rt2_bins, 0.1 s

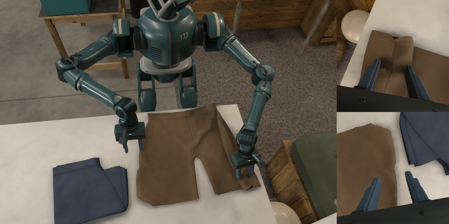R 553 -200 184, 26 1 -97, 0 -100 -1, 46. L 652 267 24, 37 7 -93, 16 -99 -1, 47. Base. Camera 1025 -117 1086, -57 7 -82, 12 99 0

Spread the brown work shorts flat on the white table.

0 128 128 128 128 128 128 149 128 128 128 128 128 128 166 128 128 128
